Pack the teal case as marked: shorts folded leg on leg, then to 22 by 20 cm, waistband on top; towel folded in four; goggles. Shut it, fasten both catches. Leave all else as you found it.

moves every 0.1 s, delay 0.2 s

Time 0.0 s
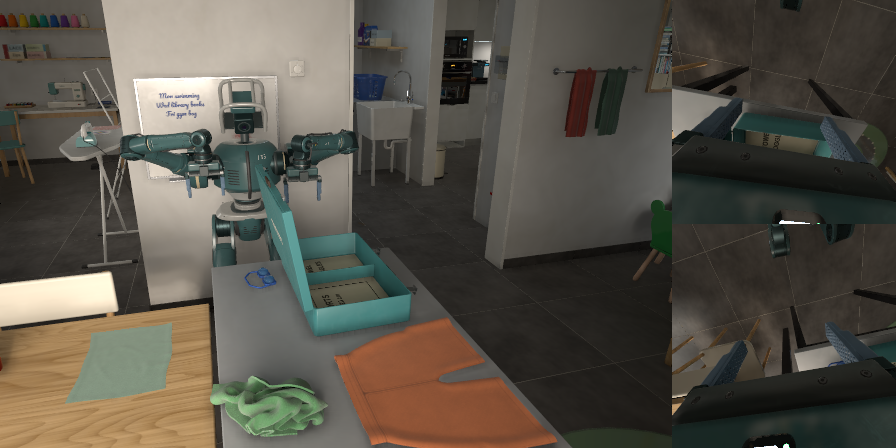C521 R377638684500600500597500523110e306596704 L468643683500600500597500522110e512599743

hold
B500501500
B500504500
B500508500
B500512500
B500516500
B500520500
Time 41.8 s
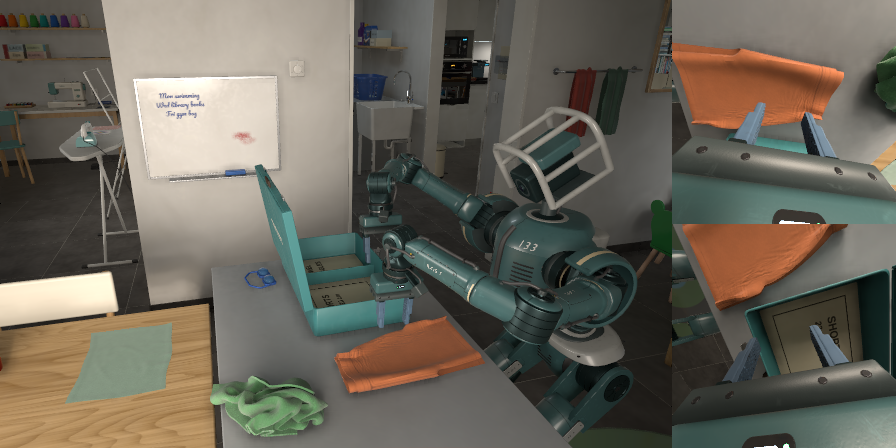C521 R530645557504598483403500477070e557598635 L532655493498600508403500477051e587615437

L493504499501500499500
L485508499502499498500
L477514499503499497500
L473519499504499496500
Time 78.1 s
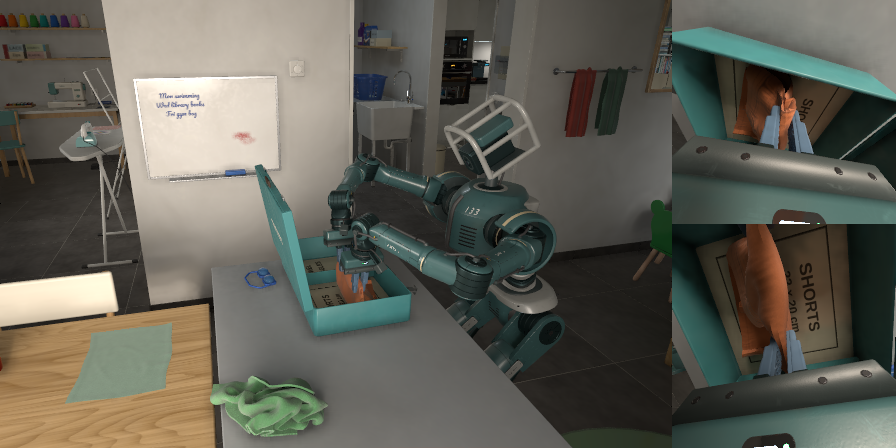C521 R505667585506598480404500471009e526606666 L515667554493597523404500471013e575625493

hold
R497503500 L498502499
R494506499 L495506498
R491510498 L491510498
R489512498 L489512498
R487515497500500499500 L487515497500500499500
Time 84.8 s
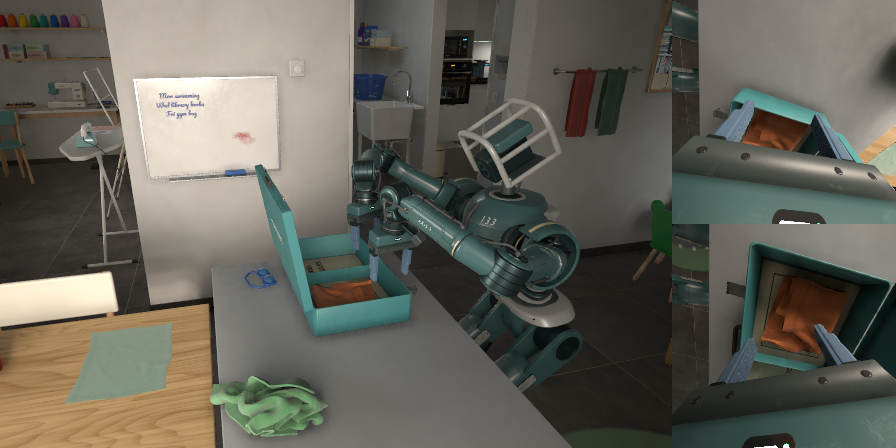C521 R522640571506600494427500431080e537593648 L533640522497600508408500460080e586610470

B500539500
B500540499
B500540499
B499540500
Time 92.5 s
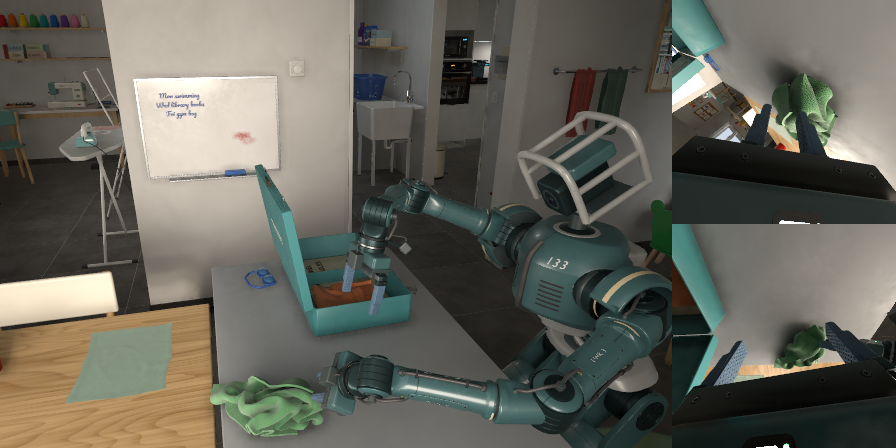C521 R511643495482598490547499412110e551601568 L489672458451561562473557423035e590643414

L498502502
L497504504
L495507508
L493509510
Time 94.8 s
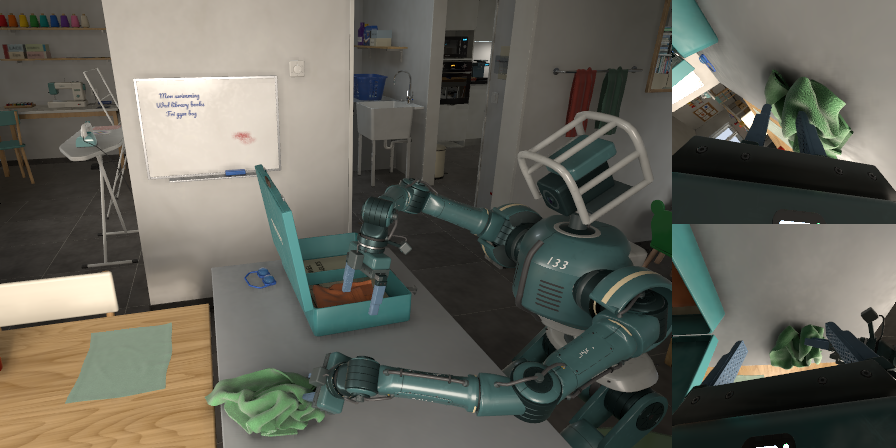C521 R511643495482598490547499412110e551601569 L484678465451561562473557423035e586645421

L508483490501500500504
L507485492
L506487495
L505491499499501500500
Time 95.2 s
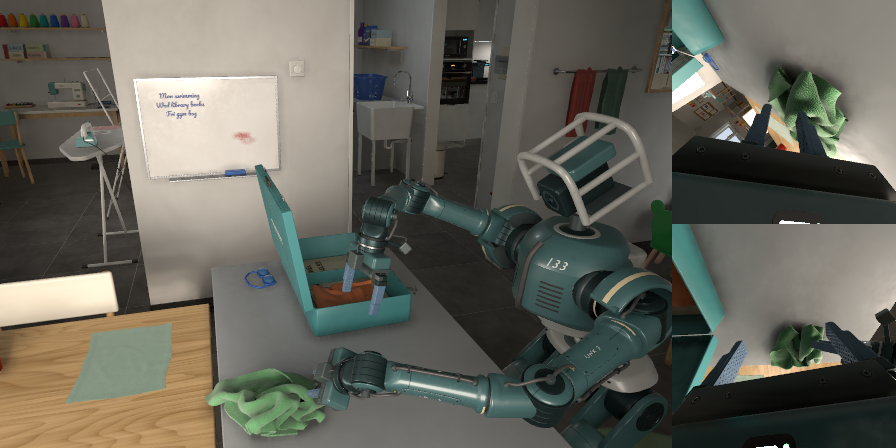C521 R511643495482598490547499412110e551601568 L487671461451561562473558423039e589642415

L503494502497502499507
L502496504494504499500
L501497507492507499504
L501497510489509499500
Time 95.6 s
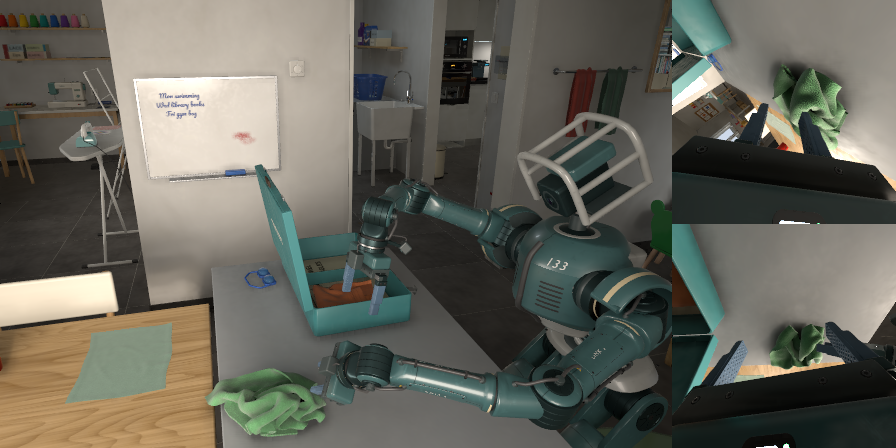C521 R511643495482598490547499412110e551601568 L489667460452562562473557422046e589640414

L501498513487510499505
L500499514485510499500
L499500514485509499504
L498500513486507500500
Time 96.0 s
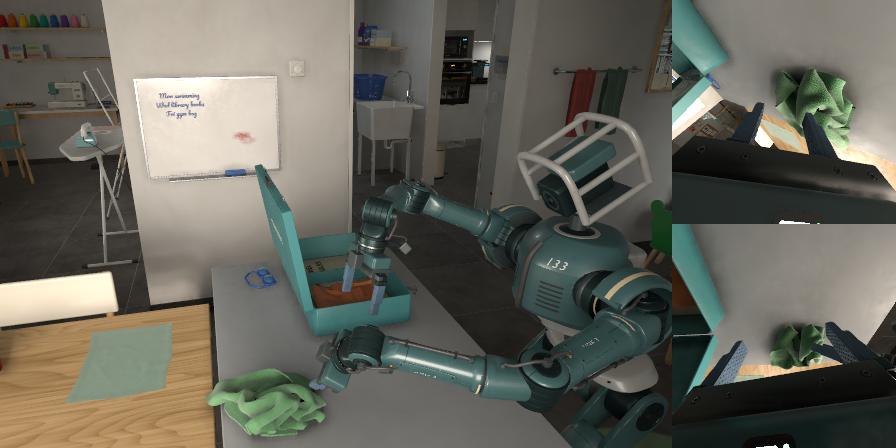C521 R511643495482598490547499412110e551601568 L490666464460572557464545418055e585635420

L497501513487505500505
L496503513488504501500
L494506514489502502505
L493510513490501503500
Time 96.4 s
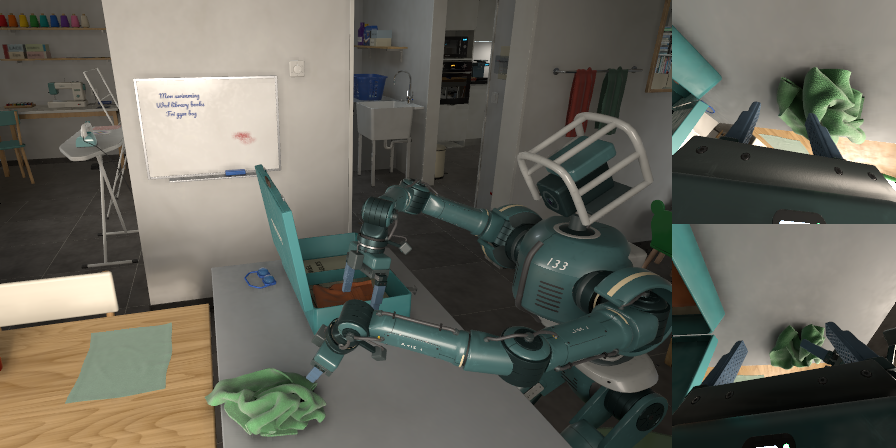C521 R511643495482598490547500412110e551601568 L489667471467584544454526415064e579629431

L493513513491501504505
L492514512492502504500
L492515512492502504504
L492514512493501504500
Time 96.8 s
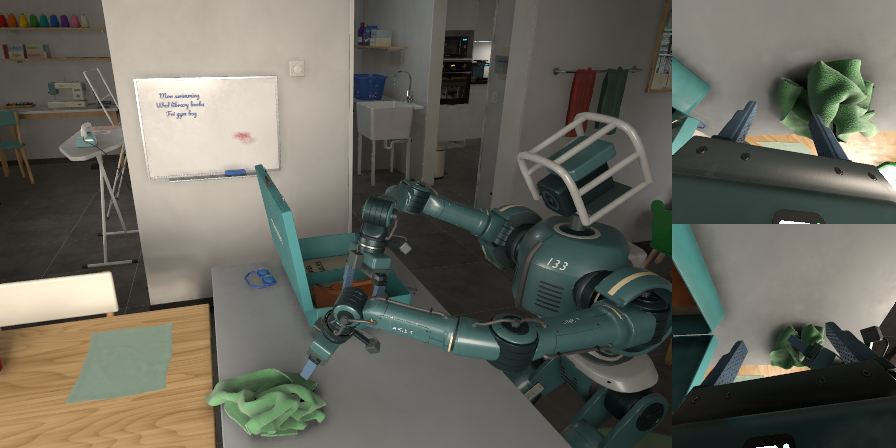C521 R511643495482598490547499412110e551601568 L486670476464587533451513414074e578629436

L493513511494501503500
L495508506496500502500
L498503503
L500500500e500497498
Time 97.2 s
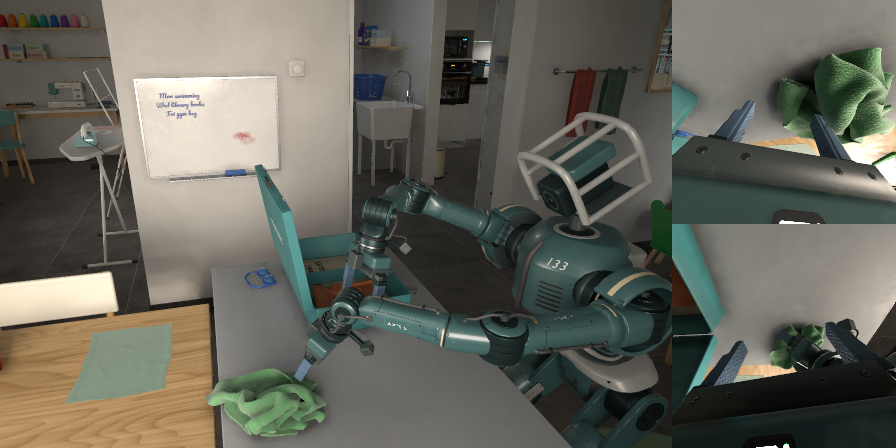C521 R511643495482598490547499412110e551601568 L483676481460588525449502414078e576630443

Le500497499
hold
R500500501500499500500
R503499507 L500502500
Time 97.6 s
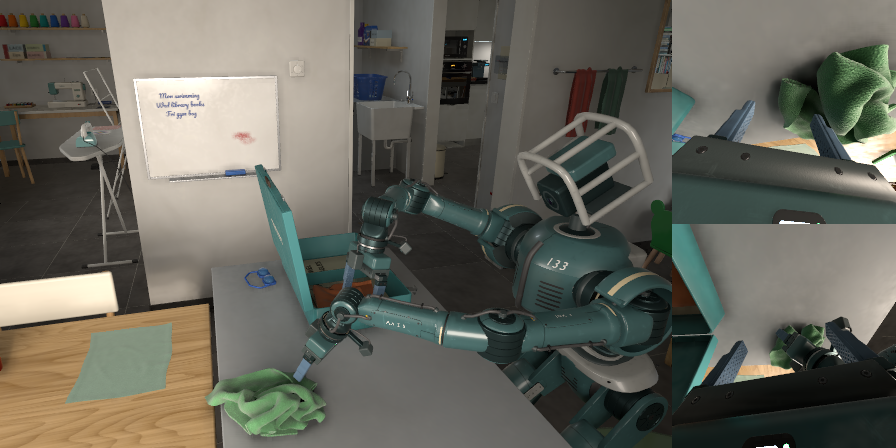C521 R511643495482598490547499412110e551601568 L482677481459588524449500414078e576630444

R508498515500498500500 L500505500
R514496525500496500500 L500509500
R518495533500495500500 L499511500
R522494541501494500500 L499514501
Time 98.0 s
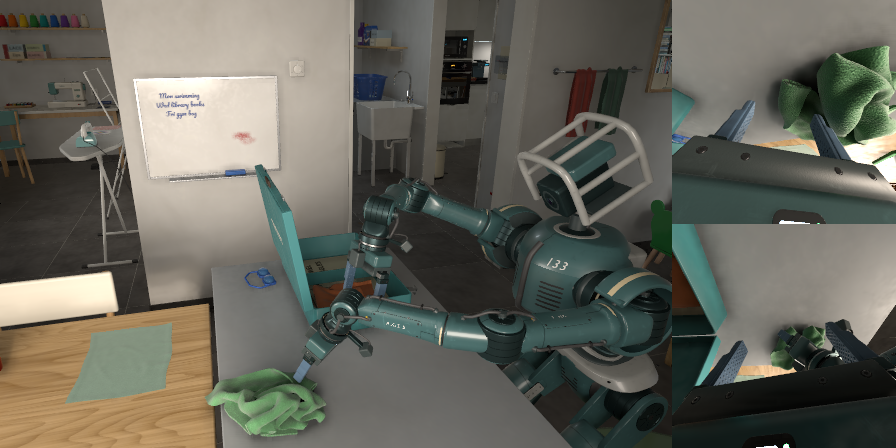C521 R513642498482598489549500413110e551601572 L482678481459588524449500414078e576630444

R525494545501493500500e512498548 L499516501
R524494542500493499500e514499545 L499515501
R521495537500494499500 L499512500
R516496528500495499500 L499510500
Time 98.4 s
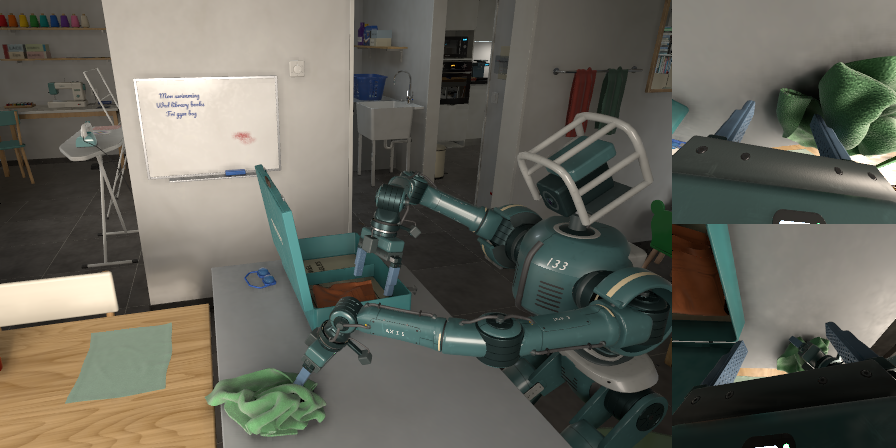C521 R521640514482598488556500417110e554600590 L482684482460588524449500414078e576633445

R511497520 L500507500
R506499510
R502500503501499500500
R500500500
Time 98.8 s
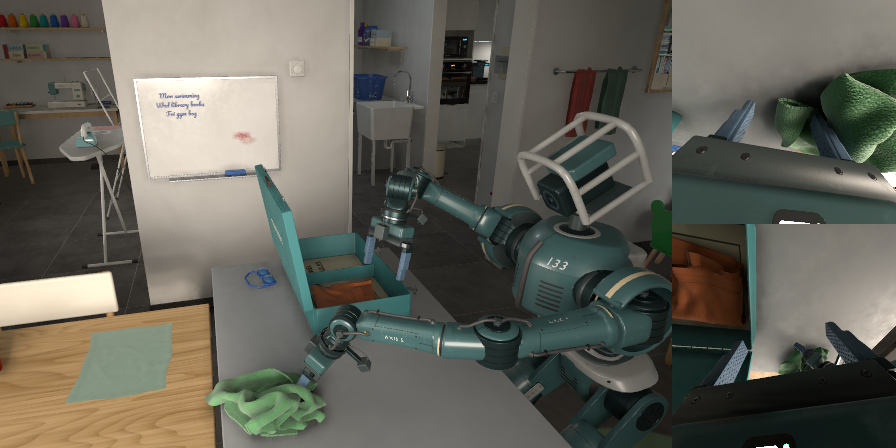C521 R529638527483598487562500421110e559602604 L482688482459588524449500414078e576636446

R499500500500500500500
L500500500500500500493
L501500501
L501500502500500500491
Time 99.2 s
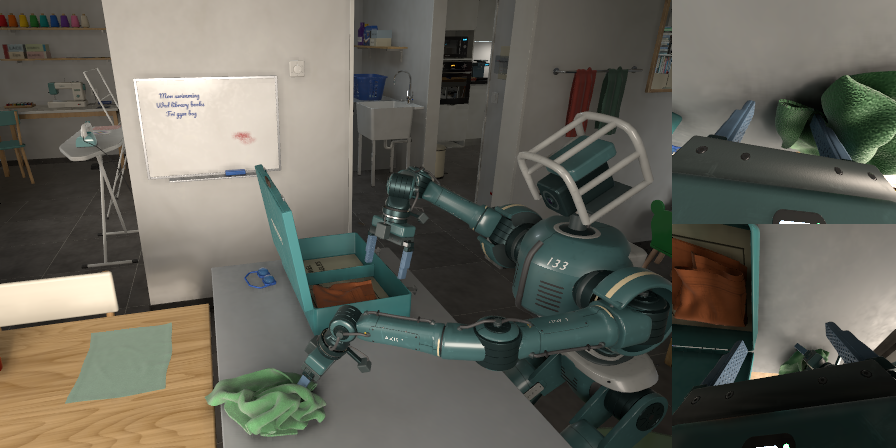C521 R529638528483598487562500422110e560602604 L482688482459588524449500414078e576636446

L502500503
L502500504500500500494
L502500503
L502500503500500500493
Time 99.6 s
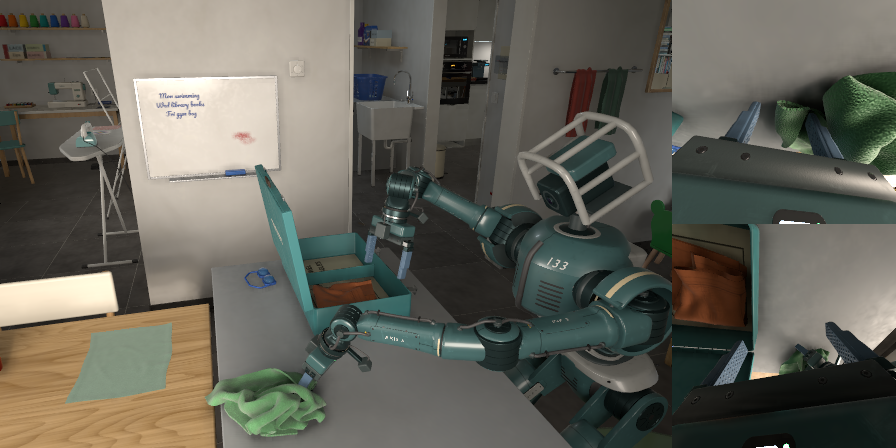C521 R529638528484598487562500422110e560602604 L483688483459588524449500414060e576636445

L502500503
L502500504500500500494
L502500504
L502500504500500500493
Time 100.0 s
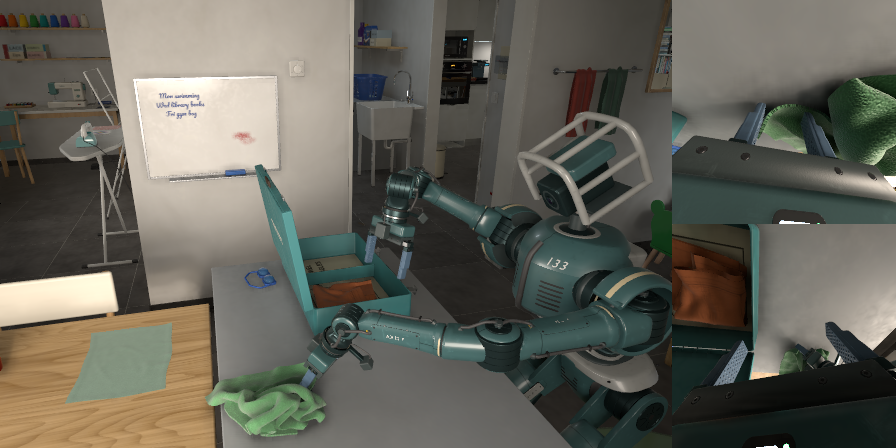C521 R529638528484598487562500422110e560602604 L483688484459588524449500414051e576636444

L502500503
L502500503
hold
hold
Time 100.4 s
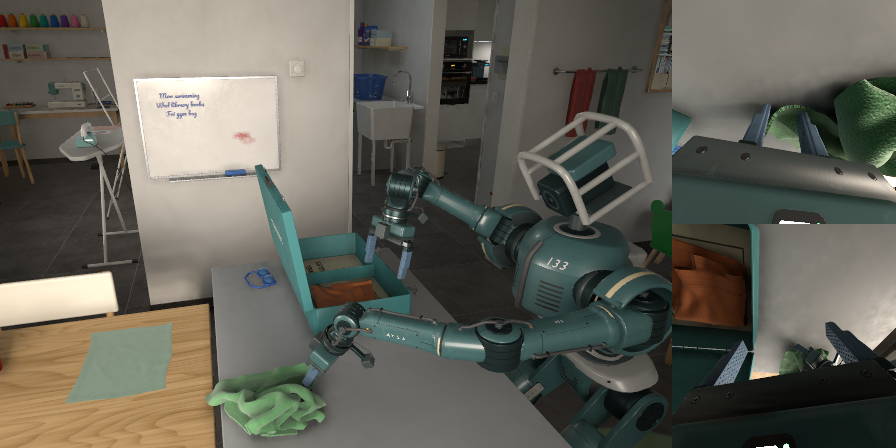C521 R529638528484598487562500422110e560602604 L484688486459588524449500414038e576636444

hold
hold
L497500504499500498494
L495500508498500497490
L497499509499501498490
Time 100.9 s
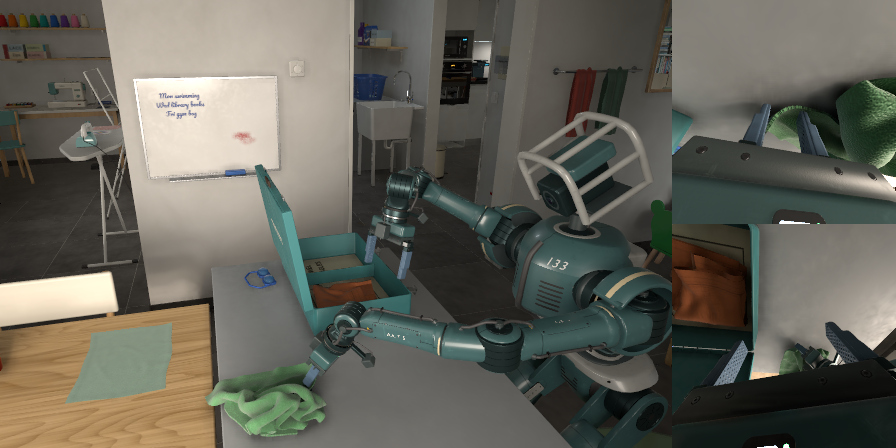C521 R529638528484598487562500422110e560602604 L484688486460588524449500414038e576636444

L499499505500500499490
L499499502
L499499503500500500495
hold
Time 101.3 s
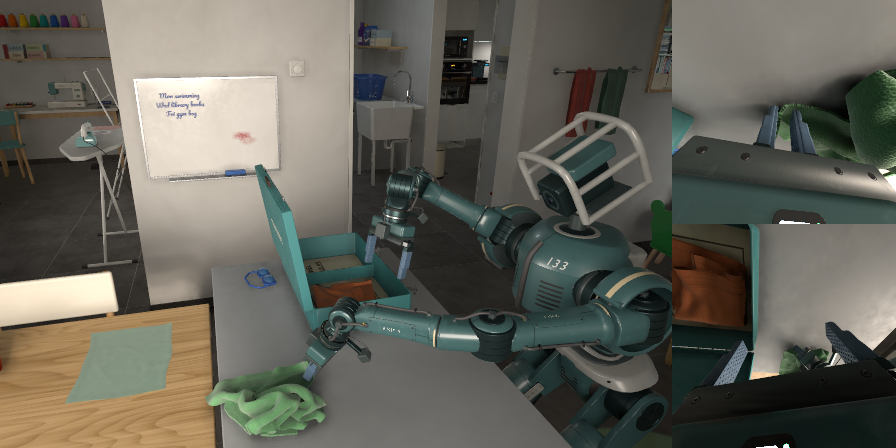C521 R529638528484598487562500422110e560602604 L483688489462590523449500414018e575635452

L500500501500500500495
L500500501
L500500502500500500495
L501500501
